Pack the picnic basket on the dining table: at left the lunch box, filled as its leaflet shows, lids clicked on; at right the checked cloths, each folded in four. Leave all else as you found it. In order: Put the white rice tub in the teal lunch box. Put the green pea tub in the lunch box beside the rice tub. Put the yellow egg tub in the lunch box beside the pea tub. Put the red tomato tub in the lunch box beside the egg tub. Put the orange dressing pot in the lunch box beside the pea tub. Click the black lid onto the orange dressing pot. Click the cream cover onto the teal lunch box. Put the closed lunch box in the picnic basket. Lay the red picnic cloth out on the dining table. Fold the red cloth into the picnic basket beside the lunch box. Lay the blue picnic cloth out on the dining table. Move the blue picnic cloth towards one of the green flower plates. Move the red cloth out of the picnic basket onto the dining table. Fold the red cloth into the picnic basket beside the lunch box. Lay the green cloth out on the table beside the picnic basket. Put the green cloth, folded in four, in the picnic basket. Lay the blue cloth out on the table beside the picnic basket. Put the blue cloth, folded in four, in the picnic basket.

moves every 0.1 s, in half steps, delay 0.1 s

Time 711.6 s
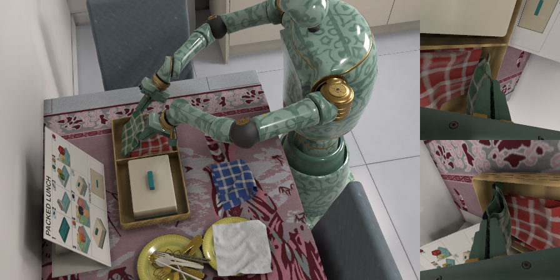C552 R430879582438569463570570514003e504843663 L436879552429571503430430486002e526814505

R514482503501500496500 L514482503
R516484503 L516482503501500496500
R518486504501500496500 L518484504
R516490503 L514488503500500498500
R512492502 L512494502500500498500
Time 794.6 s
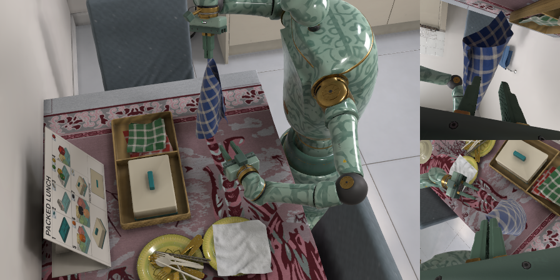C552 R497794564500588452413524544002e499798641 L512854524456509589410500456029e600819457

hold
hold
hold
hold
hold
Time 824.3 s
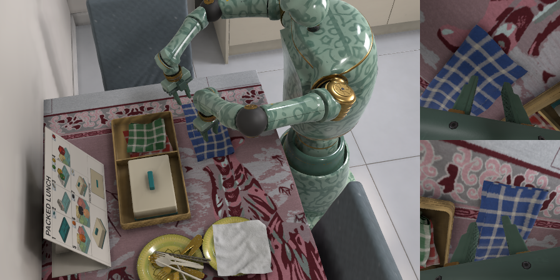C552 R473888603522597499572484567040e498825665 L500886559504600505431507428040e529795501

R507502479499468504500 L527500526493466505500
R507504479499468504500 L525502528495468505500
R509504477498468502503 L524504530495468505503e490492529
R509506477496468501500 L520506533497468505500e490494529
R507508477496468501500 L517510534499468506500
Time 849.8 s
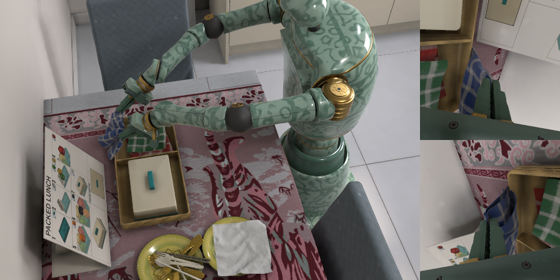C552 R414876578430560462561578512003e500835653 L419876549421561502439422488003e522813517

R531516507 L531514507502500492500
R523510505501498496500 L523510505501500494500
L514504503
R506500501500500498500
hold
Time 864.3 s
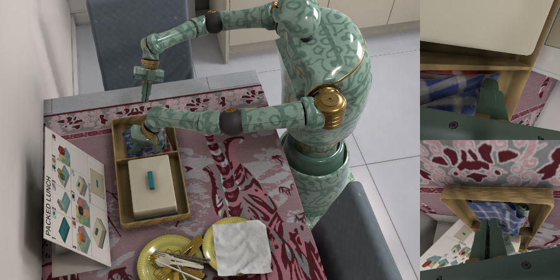C552 R433885596485574434593533516000e500850671 L424901550447584489418446483000e517831529

R475522462491498494500
R479522465493498494500
R485518466495500497500
R493516468496500499500
R496516471
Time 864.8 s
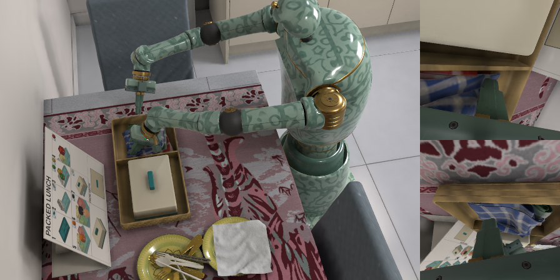C552 R427891586490570429594529516000e498850656 L424901550447584489418446483000e517831529

R498516471
R500514471
R502512472
R501512474
R501510478
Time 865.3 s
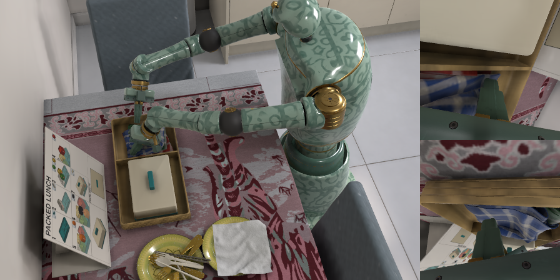C552 R427895578490569428594529516000e498849647 L424901550447584489418446483000e517831529

R499508484
R500504492
hold
hold
hold
R502502498
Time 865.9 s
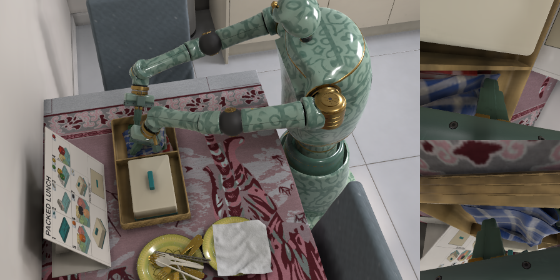C552 R427897575490569429594529516000e498848643 L424901550447584489418446483000e517831529

R503504495
R504504493
R501504494
R503504495
R504504493
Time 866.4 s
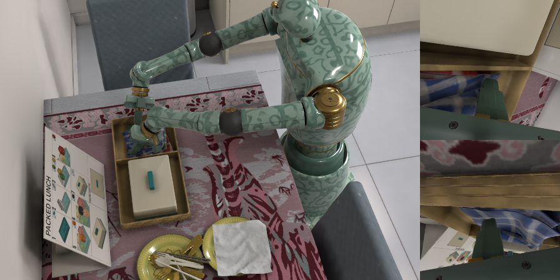C552 R427898574490569429594529515000e498849642 L424901550447584489418446483000e517831529

R503506495
R501504494
hold
R502502498
R502504498
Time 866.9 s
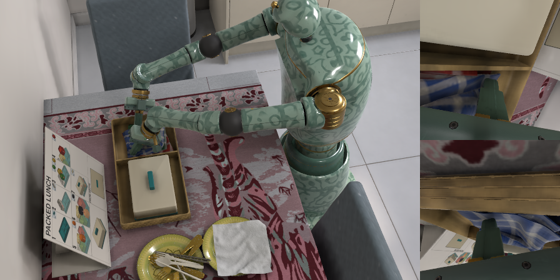C552 R427900573490569429594529515000e498848640 L424901550447584489418446483000e517831529

R502504498
R500502498
R500502498
R502502498
R502504498
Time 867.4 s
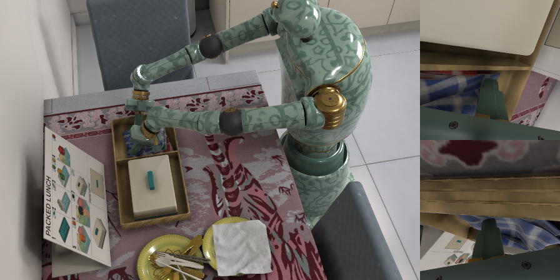C552 R427901572490569429594529516000e499848638 L424901550447584489418446483000e517831529

hold
R502498500
hold
R500500500
hold
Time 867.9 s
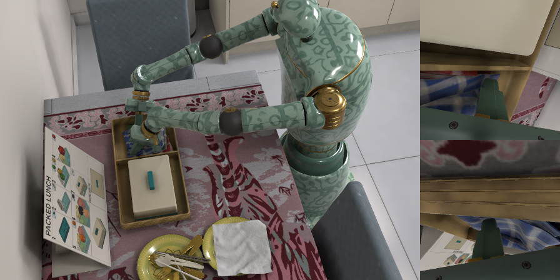C552 R427901572490569429594529515000e499848638 L424901550447584489418446483000e517831529

hold
hold
R502500500500502498500 L500500500
L500502500
R501500504 L502502500
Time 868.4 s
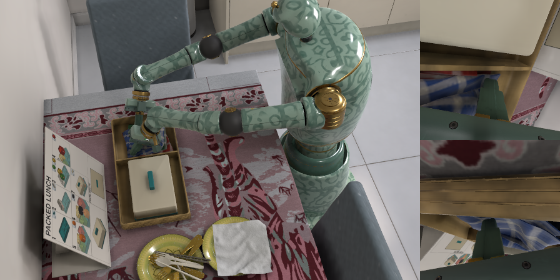C552 R427901572490569429595529515000e499848638 L424901550447584489418446483000e517831529

R500500508
R500500510
R500500510
R500500508
R500500510
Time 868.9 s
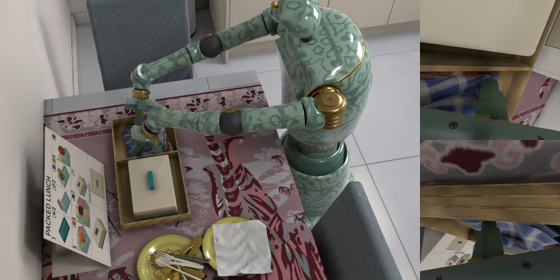C552 R427901574490569429595529515000e499849641 L424901550447584489418446483000e517831529

R500500510
R500500510
hold
hold
hold
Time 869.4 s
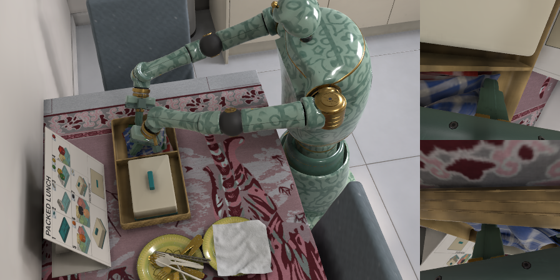C552 R427901576490569429595529515000e499850642 L424901550447584489418446483000e517831529

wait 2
R502500502 L500500498
R501500504500500502500 L501500496500502500500
R501500506 L501500494
L501500494
R499500504500498500500 L501500494
R499500504 L503500495
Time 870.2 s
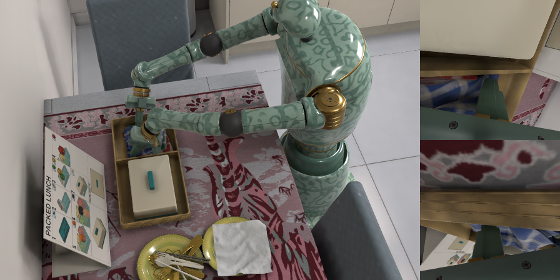C552 R427901577490569428594529515000e499850644 L424902549447584490418446484000e517831528

R499500506
L501498496
hold
hold
hold
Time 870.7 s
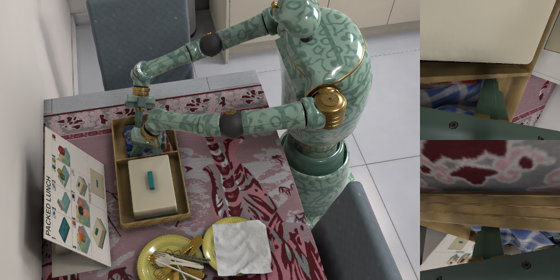C552 R427901578490569428594529515000e499850643 L424902548447584490418446484000e517831527

hold
L502492500
L502484500
L500476500
L502470500
L501470504
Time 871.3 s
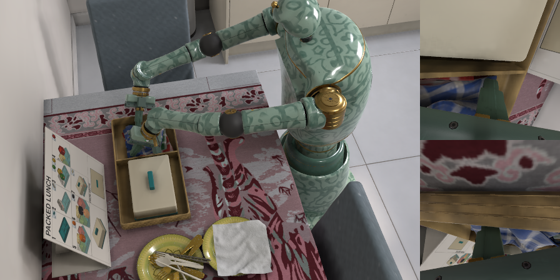C552 R427901578490569428594529515000e499850643 L424898548447584490418446484000e517828525

L500470510502502500500
L499476522506506499500
L500478531510506500500
L498486538514508501500
L497492542514510501500
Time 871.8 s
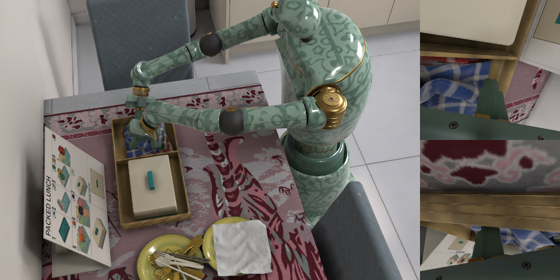C552 R427901578490569428594529515000e499850643 L424891553446584496417446484000e517825525

L497498544514510501500
L497502542514508501500
L498508540514508501500
L498512536512506502500
L498514528510504502500
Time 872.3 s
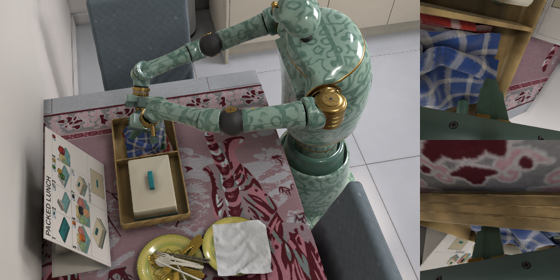C552 R427901578490569428594529515000e499850643 L423892564446584511416448484000e517829528

L500518518506504501500
L500518508
L501520504
L500520502
L500518502
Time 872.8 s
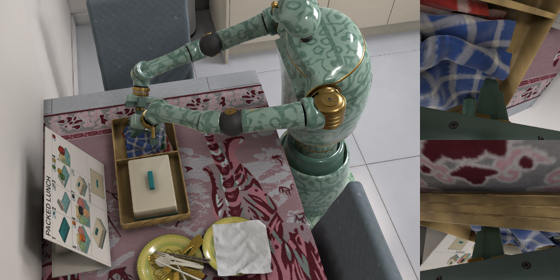C552 R427901578490569428594529515000e499850643 L423897567446583515416448484000e517833530

L500516500
L500510500
hold
L502502500
hold
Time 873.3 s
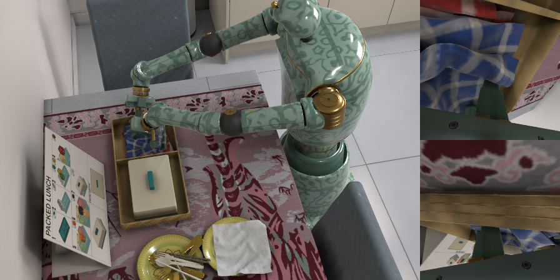C552 R427901578490569428594529515000e499850643 L423900568446583515416448484000e517835532

hold
hold
L501498496
R503498497 L502498492498498498500
R501498494 L502498490
R501500496502500500500 L502496492
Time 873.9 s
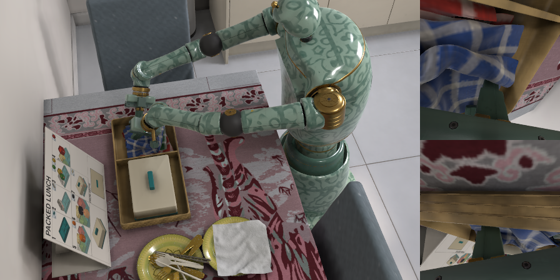C552 R427901577490569428594529515000e499850643 L423900567447583514416449483000e517835531

R501498494 L502496488496498499500
L503498486494496499500
R503498497 L503498486494496499500
R503500497 L503498484494498499500
R501500496 L503498484494498499500
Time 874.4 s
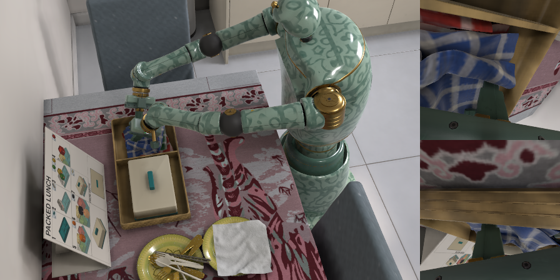C552 R427901577490570429594529516000e499850643 L424900563447584510416449483000e517833530

R501498496 L503498486496496499500
R503498497 L503498486496496499500
R503500497 L505498485494496499500
R501500496 L505498485494496499500
R501498496 L503498486494498499500
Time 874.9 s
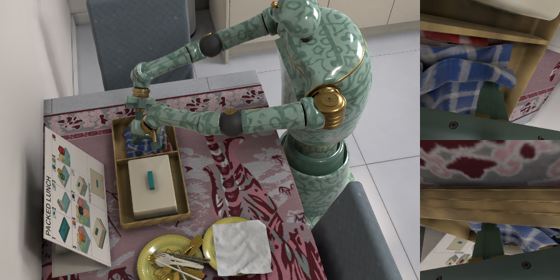C552 R427901576490570429594529516000e499850642 L424900559448585504416449483000e517832528

L502498492496498499500
hold
hold
hold
L500500498
hold
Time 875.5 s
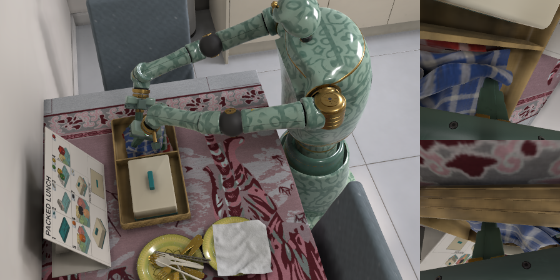C552 R427901575490570429594529516000e499849642 L424900558448585502416449483000e517831529

hold
hold
L503500495498500500500
L504500489496498499500
L503500486496496501500
L502500488496498501500
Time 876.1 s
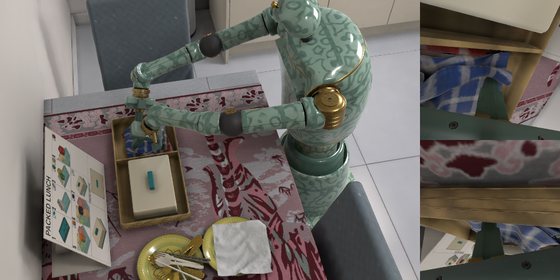C552 R427901575490570429594529516000e499849642 L425900556448585499416448483000e517831528

L503500486496498499500
L503498486494496499500
L503498486
L503500486496498501500
L501500486494498501500
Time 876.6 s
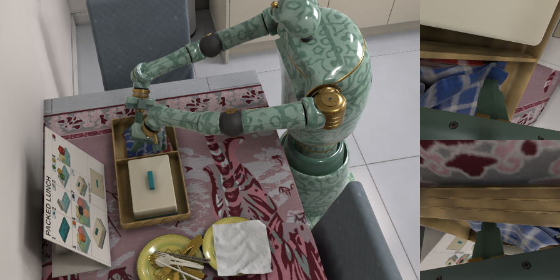C552 R427901575490570429594529516000e499849641 L425900552448585495416448483000e517830527

L503500486494496501500
L503500486
L503498486496498499500
hold
L502498498
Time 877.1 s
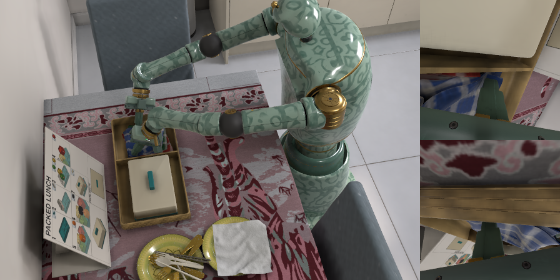C552 R427901575490570429594529516000e499849642 L425900549448585490417447484000e517830526

hold
hold
R502494502 L500494500
R501488506 L500486500
R501480513 L502478500
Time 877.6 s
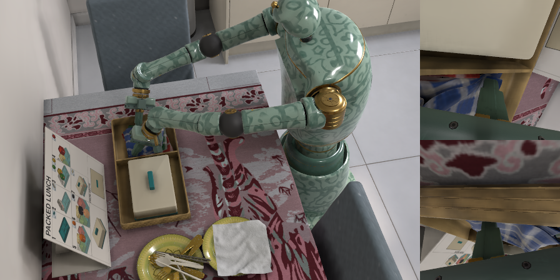C552 R427900576490570429594529516000e498850643 L425900549448585490417447484000e517829526

R501472515500500500510 L504472501500498500510
R504468521500500502508 L510466502500498500508
R509464526501502504507 L515464505502500500504
R515460536505502505500 L523458507502502500500
R520456541509502506506 L529456506502502500506
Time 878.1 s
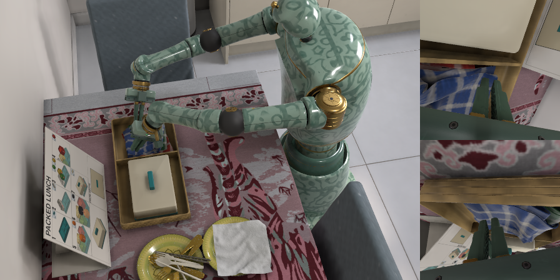C552 R428893581488570430594531515010e499851657 L428892549448585490417447483011e517821521

R522456541510502508500 L534454505504502501500
R524456542510502508508 L535454507504502501508
R526456542509502508500e505478564 L539456508504502501500
R528456543509502508511e507476563 L543456509504502499511
R536458540509502506500 L551458511
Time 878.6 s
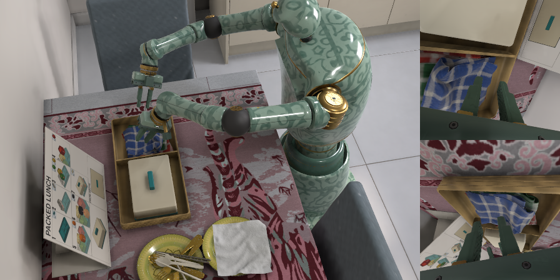C552 R434881593480575437592537515035e501848675 L437880551447584494417447483036e521808511

R543462538509502506511 L559464512502502498511
R548464535509502506500 L565468514502502498500
R552464534509502506511 L570468515502502498511
R556466534509502506500 L575470514503502497500
R557468532509502506511 L573470513503502497511
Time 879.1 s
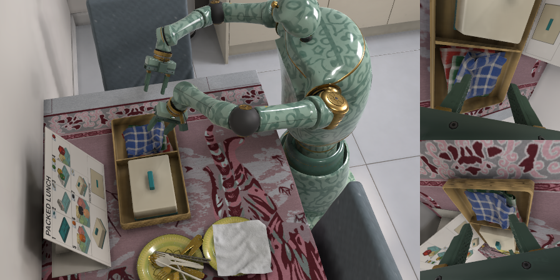C552 R447872602473579444590542516057e506843690 L454871554447585496417447483058e527798502

R555468532509502506500 L572470515
R554466534509502506512 L572470515502500498511
R556466534509504506500 L574468516504502499500
R553466532509504506500 L571470513
R544472526507502504500 L559476510503500497500e520474492
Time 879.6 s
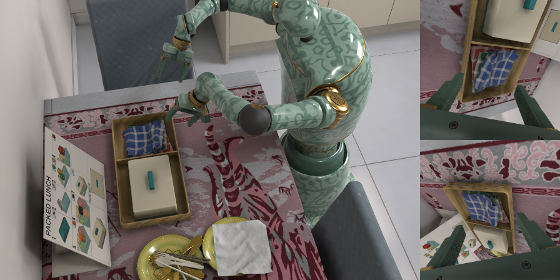C552 R462863611466581452587546516080e512836701 L473863557448585500416449483080e534789496

R531480519505500503500 L541482511e515476499
R514490511 L521492507
R505496503502500500500 L508496502
hold
hold
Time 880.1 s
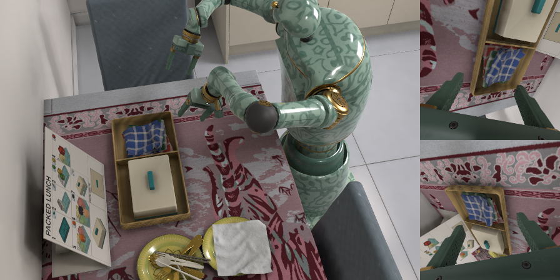C552 R467860614464582455586547517080e513834704 L480860559449586500415450482080e536786496

R500498500
hold
hold
hold
hold
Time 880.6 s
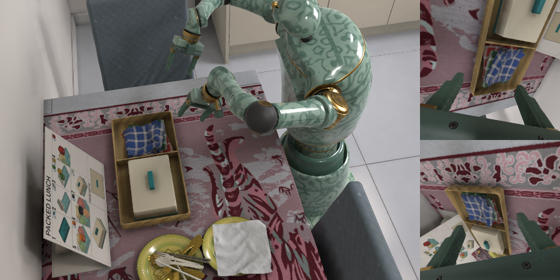C552 R467860614464582455586547517080e513834704 L480860559449586500415450482080e536786496

hold
hold
hold
hold
hold
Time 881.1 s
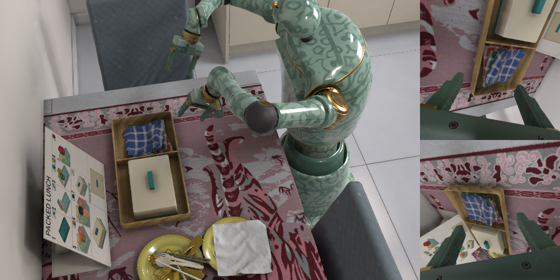C552 R467860614464582455586547517080e513834704 L480860559449586500415450482080e536786496

done
